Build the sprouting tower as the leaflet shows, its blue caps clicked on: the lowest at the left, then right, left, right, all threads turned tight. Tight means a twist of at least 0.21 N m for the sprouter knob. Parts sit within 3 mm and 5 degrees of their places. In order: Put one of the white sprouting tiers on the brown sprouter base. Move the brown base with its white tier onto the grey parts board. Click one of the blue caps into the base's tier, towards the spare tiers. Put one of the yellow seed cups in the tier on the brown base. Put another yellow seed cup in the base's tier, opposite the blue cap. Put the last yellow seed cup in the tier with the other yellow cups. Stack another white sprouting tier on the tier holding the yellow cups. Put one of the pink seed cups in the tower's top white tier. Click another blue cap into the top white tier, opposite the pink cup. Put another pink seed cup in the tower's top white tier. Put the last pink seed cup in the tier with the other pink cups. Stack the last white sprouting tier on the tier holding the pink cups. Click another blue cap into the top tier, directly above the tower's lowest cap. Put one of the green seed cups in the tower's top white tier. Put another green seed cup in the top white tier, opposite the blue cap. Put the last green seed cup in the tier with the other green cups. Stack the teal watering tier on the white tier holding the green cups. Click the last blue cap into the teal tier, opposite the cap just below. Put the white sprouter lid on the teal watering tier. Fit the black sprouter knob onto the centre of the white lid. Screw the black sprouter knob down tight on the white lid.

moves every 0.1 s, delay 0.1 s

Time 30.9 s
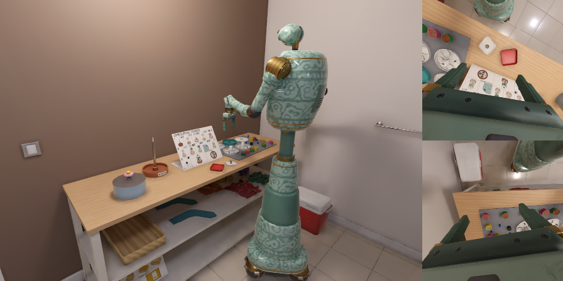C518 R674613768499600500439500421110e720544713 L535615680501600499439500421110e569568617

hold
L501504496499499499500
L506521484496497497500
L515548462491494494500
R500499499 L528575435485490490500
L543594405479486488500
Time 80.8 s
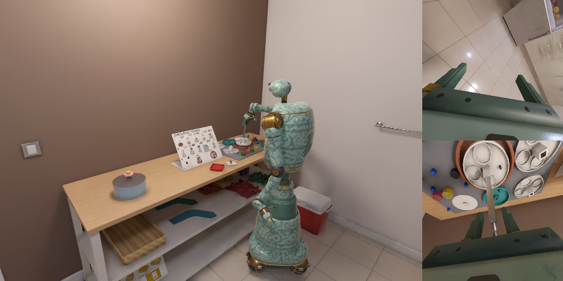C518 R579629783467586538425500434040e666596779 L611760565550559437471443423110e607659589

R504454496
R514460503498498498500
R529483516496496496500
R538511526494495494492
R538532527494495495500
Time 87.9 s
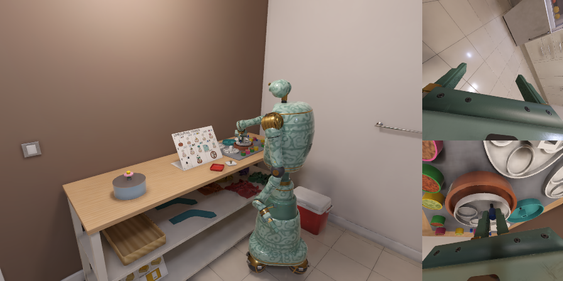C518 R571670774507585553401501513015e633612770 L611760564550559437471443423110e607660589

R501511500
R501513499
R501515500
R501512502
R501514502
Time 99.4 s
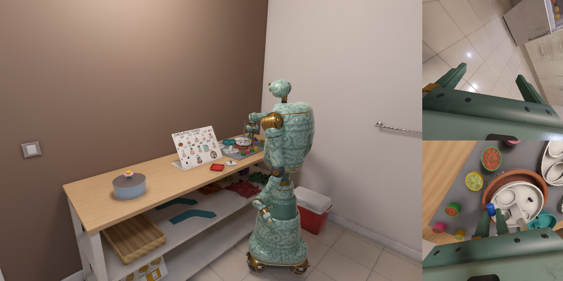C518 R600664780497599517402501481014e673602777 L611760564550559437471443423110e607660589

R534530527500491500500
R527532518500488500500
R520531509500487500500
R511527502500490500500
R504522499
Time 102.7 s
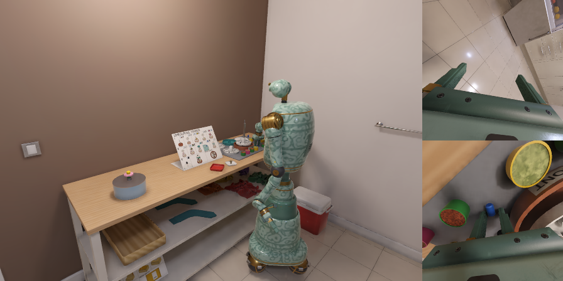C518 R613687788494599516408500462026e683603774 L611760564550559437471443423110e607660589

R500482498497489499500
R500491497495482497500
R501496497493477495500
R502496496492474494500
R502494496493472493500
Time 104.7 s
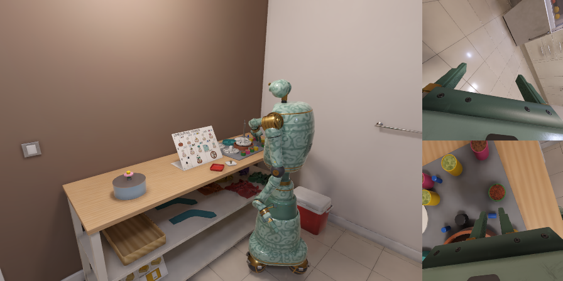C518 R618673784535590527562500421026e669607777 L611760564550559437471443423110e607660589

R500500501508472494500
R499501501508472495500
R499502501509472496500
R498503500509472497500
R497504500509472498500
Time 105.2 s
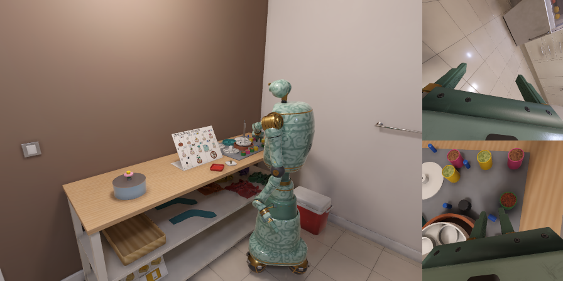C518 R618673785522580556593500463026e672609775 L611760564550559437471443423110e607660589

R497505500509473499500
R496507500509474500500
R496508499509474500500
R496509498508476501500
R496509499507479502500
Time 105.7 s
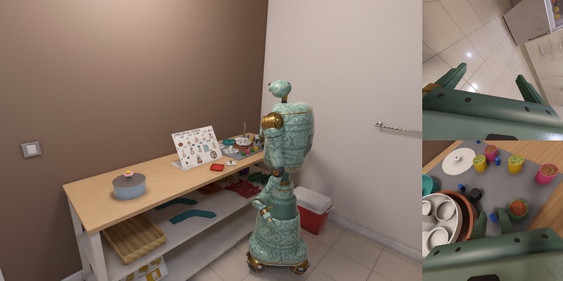C518 R616677785488568572599499517026e681608773 L611760564550559437471443423110e607660589

R497507499506484502500
R498505499504488502500
hold
hold
hold
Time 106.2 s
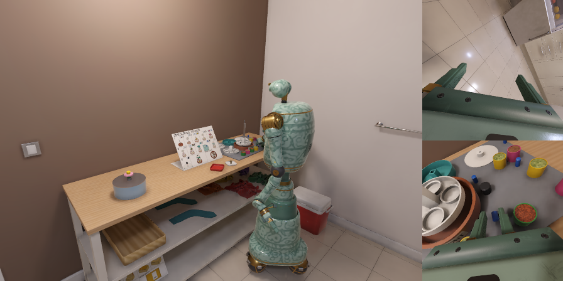C518 R615680784471562573593500538026e684607773 L611760564550559437471443423110e607660589

R500501500500499500500
R501503501500498500500
R502505502500498500500
R501505501501498500500
R500505500
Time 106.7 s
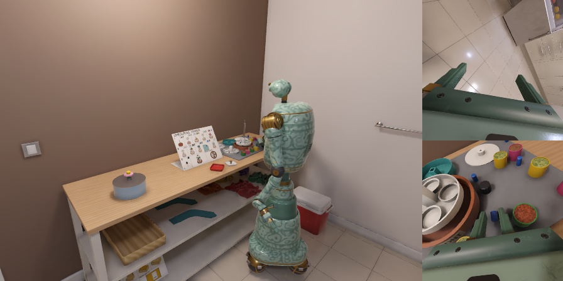C518 R615682785469562572592499540026e685607773 L611760564550559437471443423110e607660589

R500505500500500501500
R500505500
R500505500
R500505500
R500504500
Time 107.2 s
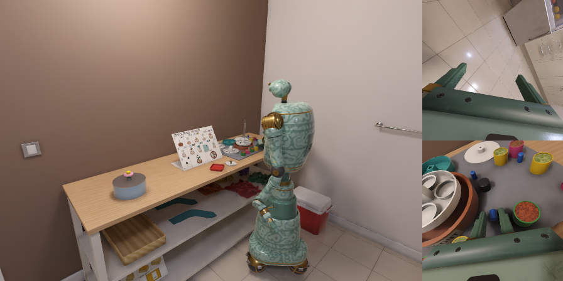C518 R615685785468561572591500540026e684608772 L611760564550559437471443423110e607660589

R500504499
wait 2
R500500500
hold
R500501500
R500502500
R500500500
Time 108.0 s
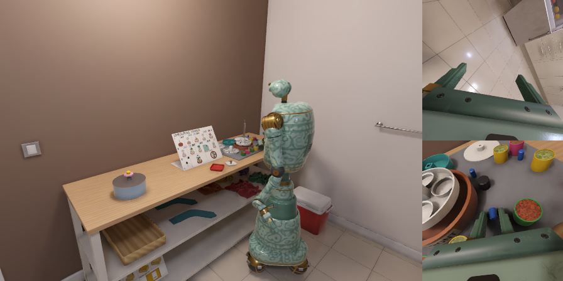C518 R615686785468561572591500541026e684609772 L611760564550559437471443423110e607660589

R501500500
hold
hold
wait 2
R500500500500500500473
hold
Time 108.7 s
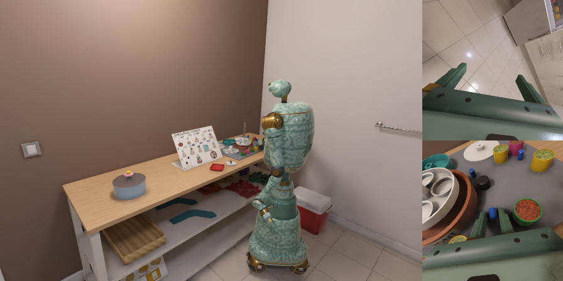C518 R615686785468561572591500541026e684609772 L611760564550559437471443423110e607660589

hold
hold
R500498500
R500489500500500499500
R500478500500501499500
R500477496497507499500
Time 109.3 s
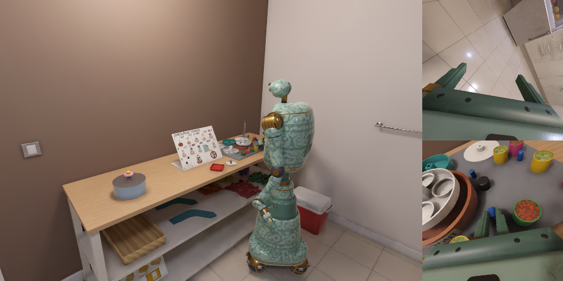C518 R615683785468562572591499541015e685607773 L611760564550559437471443423110e607660589

R499483492494514498500
R498489489491519497500
R497491488490521497500
R496492488489523498500
R495493487488524499500
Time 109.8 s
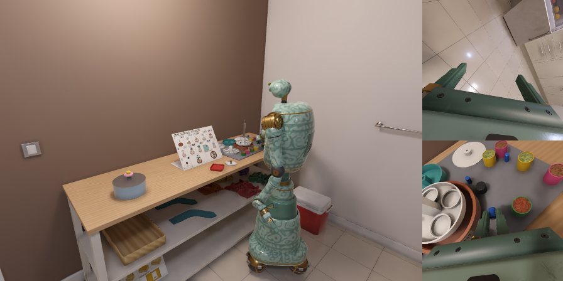C518 R615676781488571569599500517015e680609773 L611760564550559437471443423110e607660589

R494494487488525500500e475506503
R493493486487526501500
R491493486487527503500
R490494486486527504500
R489494487487527505500
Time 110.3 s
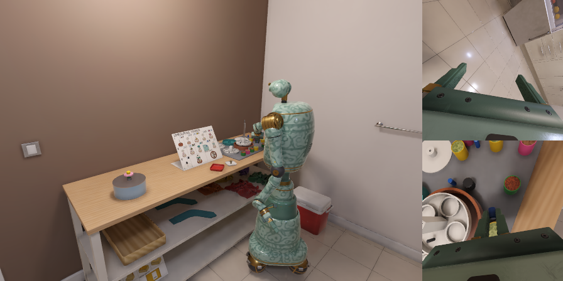C518 R610672773517586547594500466015e666612775 L611760564550559437471443423110e607659589

R488494488487528507500
R487494488488528508500
R485494489489528509500
R484494490491528511500
R483495492492528512500
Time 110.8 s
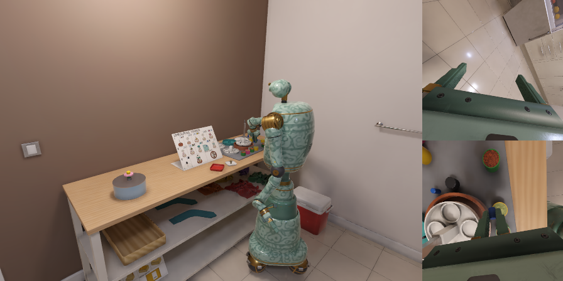C518 R603669767520597517564500423015e662609776 L611760564550559437471443423110e607660589

R483495494493527512500
R482495495494527513500
R481496496495528514500
R481497497497528514500
R481496499499527514500
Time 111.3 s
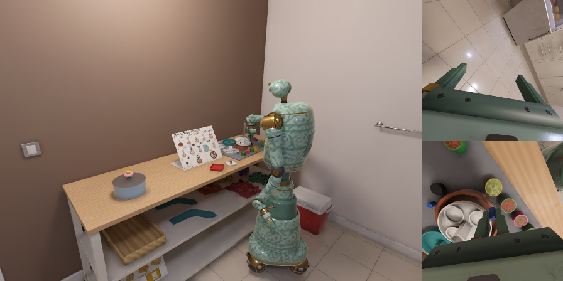C518 R594666764503600500523500403015e664609776 L611760564550559437471443423110e607659589

R481496501500527514500
R481496502501527514500
R481497504503527514500
R482497505504527514500
R483497507505527513500
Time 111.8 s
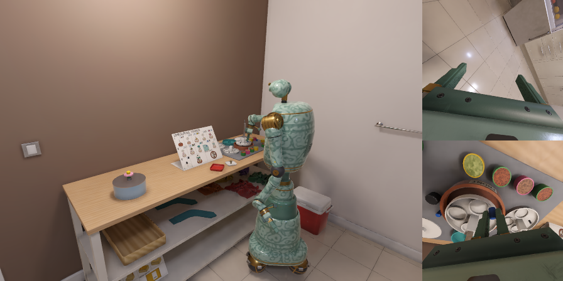C518 R583665765477597508467500405015e667611775 L611760564550559437471443423110e607659589

R483498508507527512500
R484499510508527512500
R485499511509527511500
R487499512510527510500
R489499513510525508500
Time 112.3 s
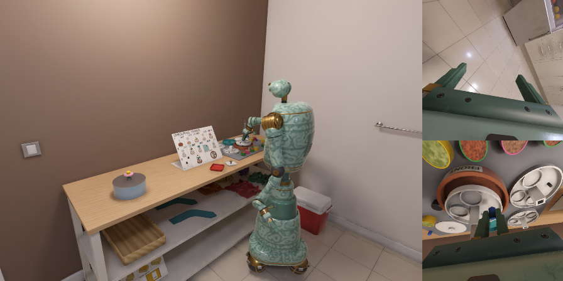C518 R574664771468588535426500433015e660617773 L611760564550559437471443423110e607659589

R491500512510522507500
R494504509508516504500
R497507505505510502500
R499505502
hold
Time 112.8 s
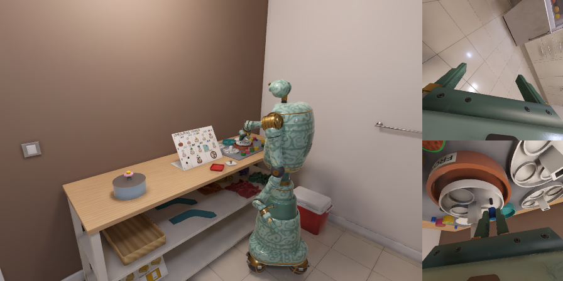C518 R571666775474579555410500457015e653623770 L611760564550559437471443423110e607659589

R500500500500500500500
hold
hold
R500502500
R499504501
R499506501
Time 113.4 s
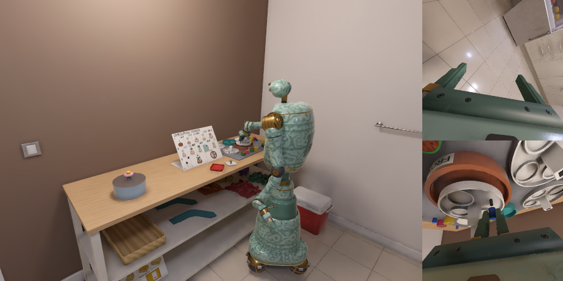C518 R571667776474579556409500458015e653624769 L611760564550559437471443423110e607659589

R500505500
R500505500
R500505500
R500505499
R500505499
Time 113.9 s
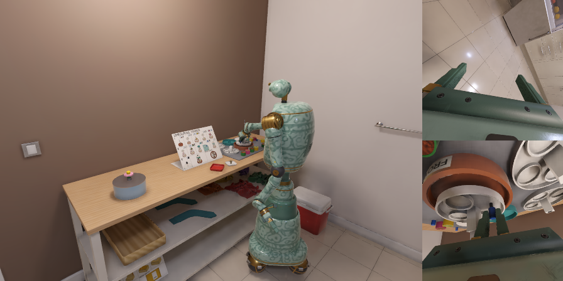C518 R570670776475579556409500458015e653625769 L611760564550559437471443423110e607659589

R500505500
R500505500
R500505500
R500504500
R500502500
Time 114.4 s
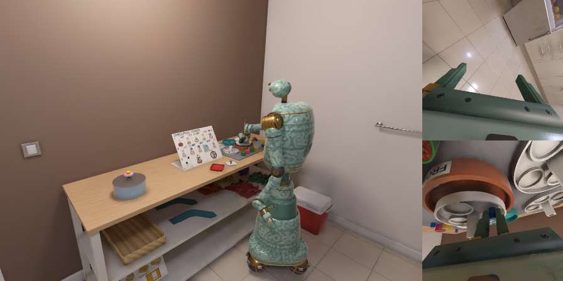C518 R570672776475579556409500458015e653625768 L611760564550559437471443423110e607659589

hold
hold
R500500500
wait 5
R500502500
R500503500500500501500
R500505500
R500507501499500500500
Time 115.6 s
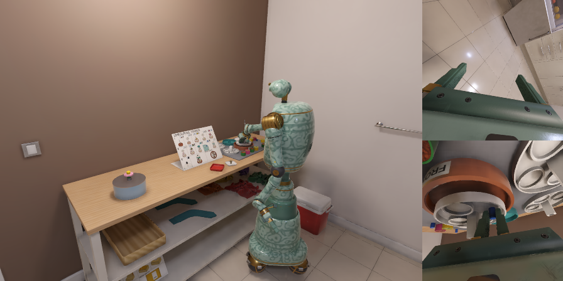C518 R570673776474578557409500458015e653626768 L611760564550560437471443423110e607659589

R499508501
R499509501
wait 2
R500511501
R500512500
R500514500
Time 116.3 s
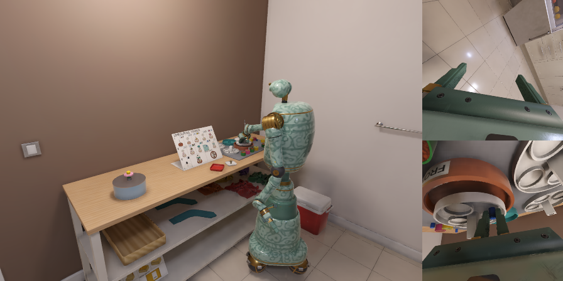C518 R570673776473578557409499458015e653626768 L611760564550560437471443423110e607659589

R500515500
hold
hold
R500507499
R500501499497500499510
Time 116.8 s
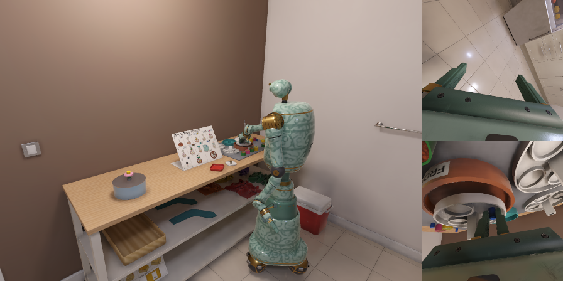C518 R570673776473577558409500458015e653626768 L611760564550560437471443423110e607660589

R500500499498500499506
hold
R500499499499500500500
R500498499
R500489499
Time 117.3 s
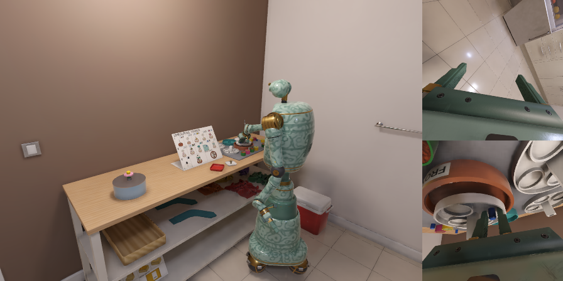C518 R570673776474579556409500458021e653626768 L611760564550559437471443423110e607660589

R502480497500498500500
R507481487498491499500
R512487478496484497539
R520494476494479496500
R526499479494476495500
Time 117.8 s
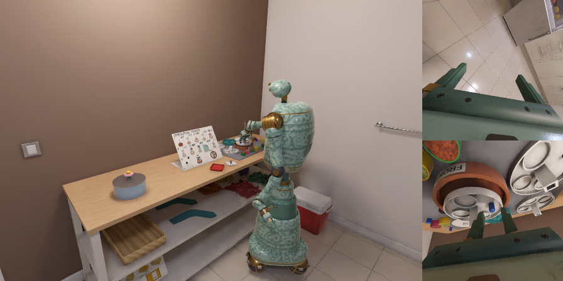C518 R574665769468582548417500444050e657622770 L611760564550559437471443423110e607659589

R532503485494475494500
R534505491494475494500
R534506495495476494500
R534507498496477494500
R533509501497478493500
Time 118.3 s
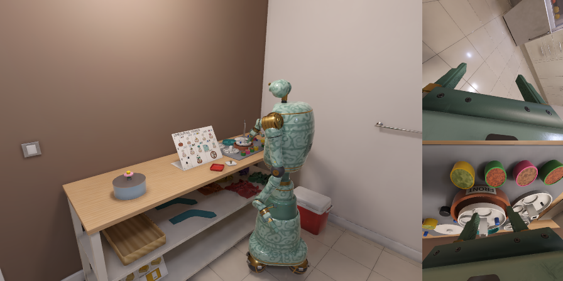C518 R592668763460589521453500412060e682606774 L611760564550559437471443423110e607659589

R531509503497479493500
R526508503497482494500
R520508502498485495500
R514507501499488496500
R510505501500491497500
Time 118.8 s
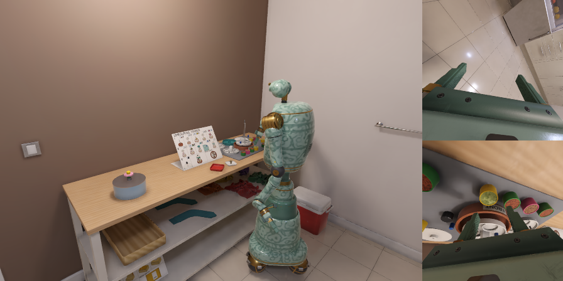C518 R605672765465593506482500402060e691596773 L611760564550559437471443423110e607659589

R506502501500495499500
hold
hold
hold
R500511499500500499500
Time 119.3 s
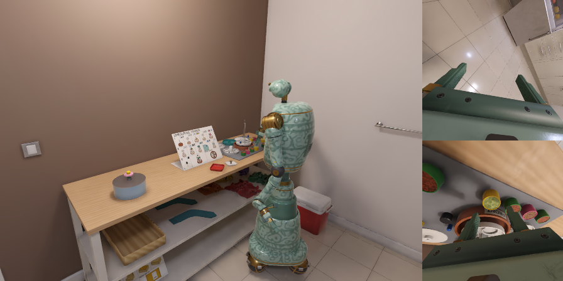C518 R606673765466594505486500401060e692595773 L611760564550559437471443423110e607659589

R500522499
R501526499
R501523500
R501514500
hold
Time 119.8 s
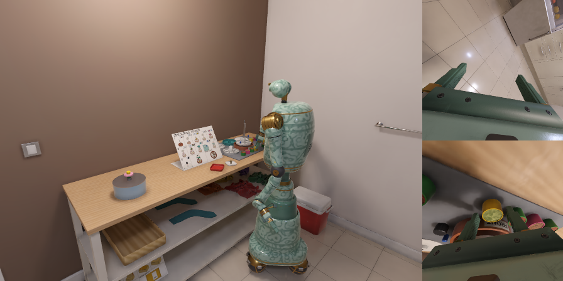C518 R607683765467594504486500401060e690600773 L611760564550559437471443423110e607659589

hold
hold
R500499500500500500481
hold
hold
hold
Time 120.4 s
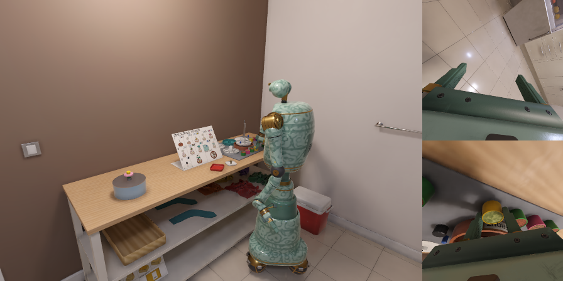C518 R607683765466594504486500401043e690601773 L611760564550559437471443423110e607659589

R500495500
R500486501
R501475505500502500500
R503466509500504500500
R501458512500506500500
R496453513500508500500
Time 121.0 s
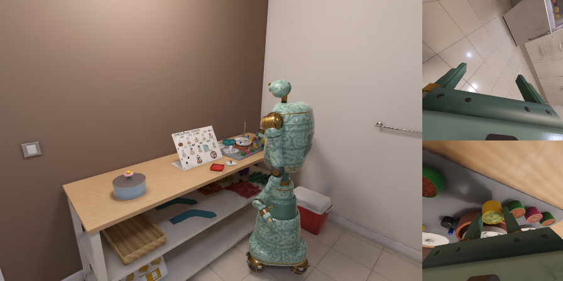C518 R607674767467594505483500401043e692595773 L611760564550559437471443423110e607659589

R484464509500509500500
R469487502500509500500
R460505499500508500500e463532509
R461512502500506500500e462530506
R469508506501506500500
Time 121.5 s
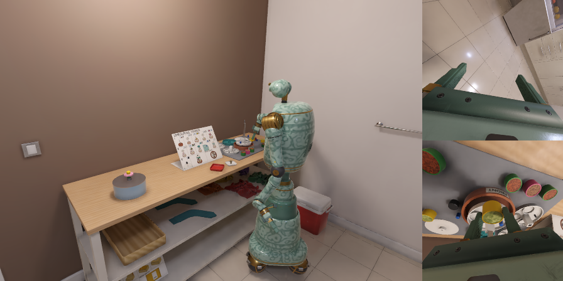C518 R594662770468594510468500405043e681602776 L611760565550559437471443423110e607660589

R480501510501506501500
R489497511500504501500
hold
hold
hold
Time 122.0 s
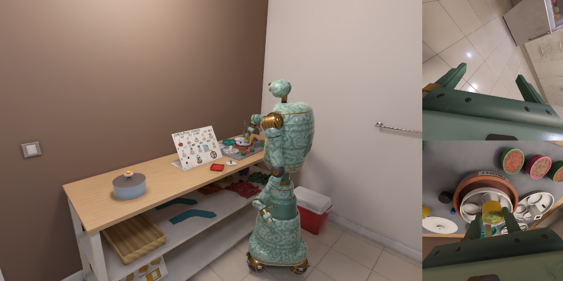C518 R586663774468594513461499408043e675605776 L611760565550559437471443423110e607659589

R501508500
R501517500
R501520500
R500518500
R500511500
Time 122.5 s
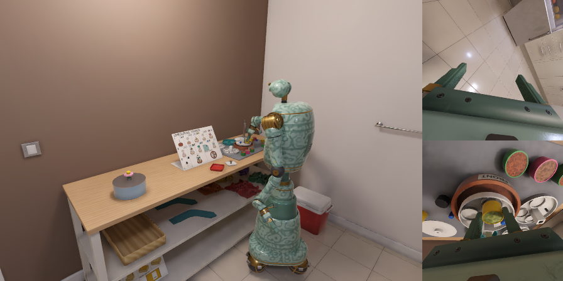C518 R586669774468594513461499408043e675607775 L611760564550559437471443423110e607659589

hold
hold
R501500500500500499510
hold
R500500500
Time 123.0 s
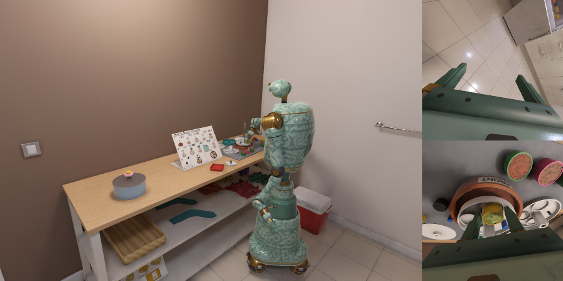C518 R587671774469594513461500408053e675608775 L611760564550559437471443423110e607659589

hold
R500493500
R501482500
R509477504501496501500
R524480512501491502500
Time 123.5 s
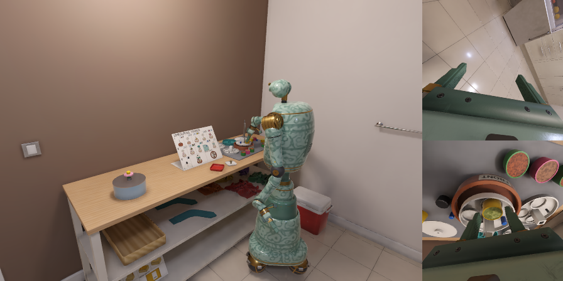C518 R588666775468594513463500407053e677605776 L611760564550559437471443423110e607659589

R536488521500488503507
R540497528500489502500
R540504533500491501500
R539510536500492500500
R538512538500494499500
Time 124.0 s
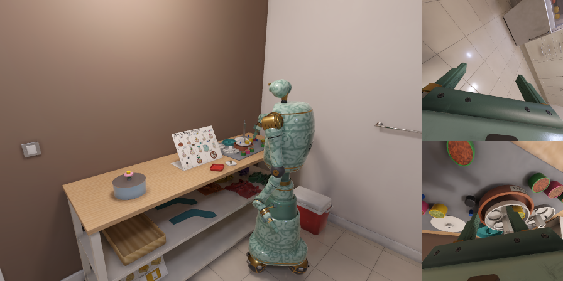C518 R606664788463593507479500402060e692591773 L611760564550559437471443423110e607659589

R537513539500495499500
R536514540500496499500
R535514542500497499500
R534512542500498498500
R531510541
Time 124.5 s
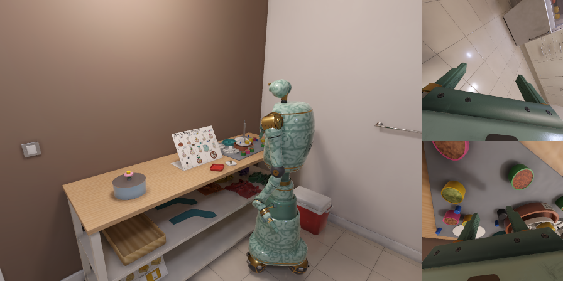C518 R627672812465593504487499401060e697586771 L611760564550559437471443423110e607659589

R525506535
R518502527500500499500
R511499518
R504499508501501499500
R501499501
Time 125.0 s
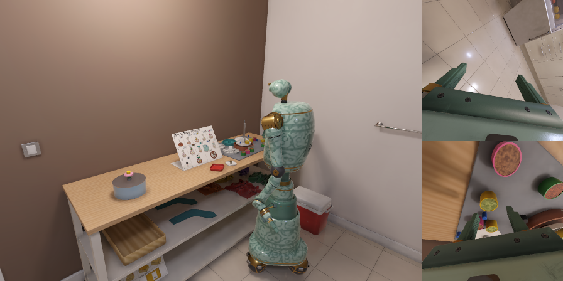C518 R636673825466594504487499401060e695589772 L611760564550559437471443423110e607659589

hold
R500500499500500500500
R500500500
hold
R500505501
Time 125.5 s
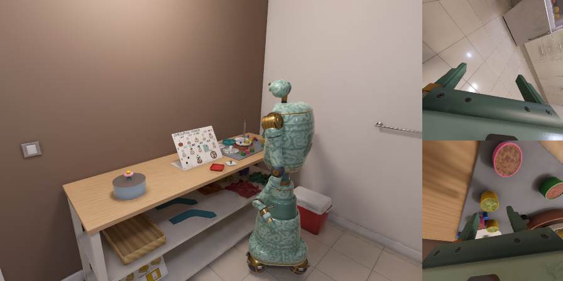C518 R636673825466594504486500401060e695589772 L611760564550559437471443423110e607659589

R499516503
R498523503
R499524502
R500518501
R501508500
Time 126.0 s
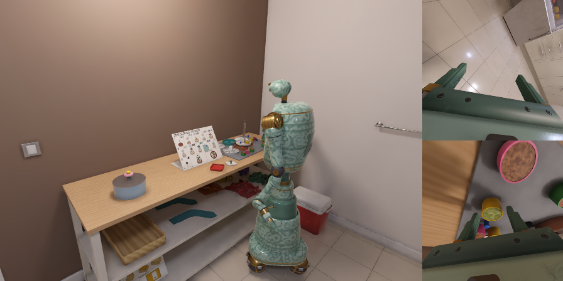C518 R635683826466594504486500401060e692596773 L611760565550559437471443423110e607659589

hold
hold
hold
R500500500500500500481
hold
hold
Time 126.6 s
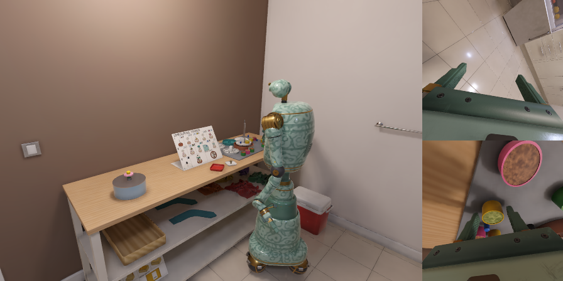C518 R636684826466594505486500401058e692596773 L611760564550559437471443423110e607659589

R500499500500500500497
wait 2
R499494499500499500500
R497485497500498500500
R490477492500494500500
R479473484500489500500
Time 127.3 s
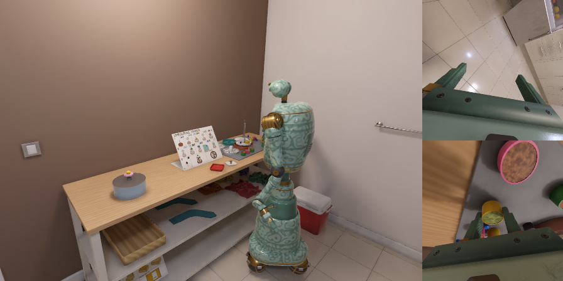C518 R635681825466594504488500401042e692595773 L611760565550559437471443423110e607659589

R468472477500484500500
R461473471500482500500
R458476468500481500500
R456480467499481500500
R455484466499481500500e478511507
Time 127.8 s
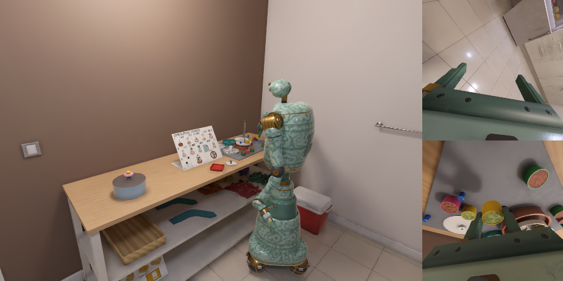C518 R618667813467594495516500401042e691593773 L611760564550559437471443423110e607659589

R454488465500481500500
R456492466500481501500
R461497468499481501500
R468500475499484500500
R476503481500487500500
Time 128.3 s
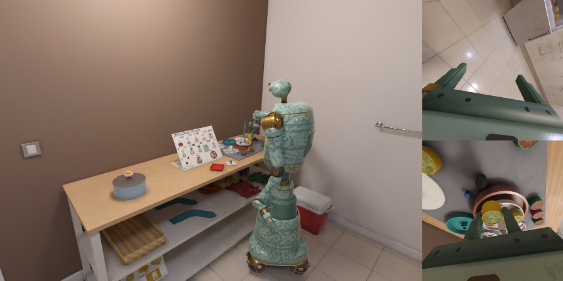C518 R593662794471594482552500414042e675602777 L611760564550559437471443423110e607659589

R485503488500491500500
R494501495
hold
hold
hold
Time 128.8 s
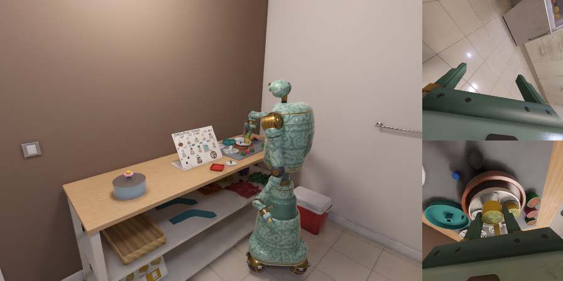C518 R588663790473594479560499420042e671604777 L611760564550559437471443423110e607659589

R499509500
R499518501
R499521500
R499518500
R500510500
